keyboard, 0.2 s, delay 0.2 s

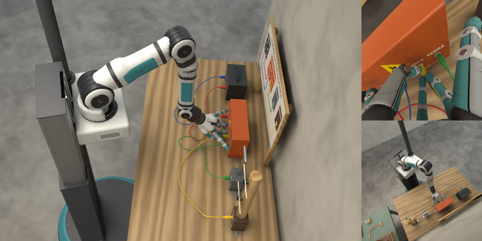R 275 1516 1110, 75 66 -3, -66 75 2, 17, tips 0 -12 146, 111 -36 131, 8 16 149, -10 17 150, -112 -36 130. Base. Camera 1600, 4 79 61, 100 -5 0

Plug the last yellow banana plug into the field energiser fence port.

> a6 f5 x17 thumb 0 -1 0 middle -1 -1 -1 ring 0 -1 -1
